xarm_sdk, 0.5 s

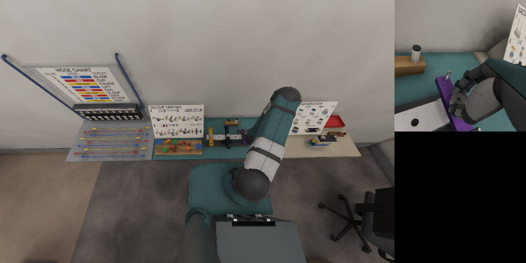R 475 -206 93, 21 17 -96, 65 -76 0, 16, tips 14 32 123, 24 60 125, 9 66 125. Head 0 62. Camera 5 173 1037, 47 0 -88, 0 -100 0
arm.set_servo_cartesian([475.2, -205.8, 93.0, 179.8, -15.6, 40.6])
arm.set_gripper_position(141)
arm.move_thumb(13.8, 32.2, 123.4)
arm.move_index(24.5, 60.3, 124.5)
arm.move_middle(8.9, 65.9, 125.2)
head.move(0.0, 62.0)

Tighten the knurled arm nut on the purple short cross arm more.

arm.set_servo_cartesian([472.2, -207.5, 92.9, 179.9, -23.7, 31.6])
arm.set_gripper_position(9)
arm.move_thumb(25.3, 65.1, 107.5)
arm.move_index(21.0, 45.0, 118.6)
arm.move_middle(5.6, 45.0, 116.0)
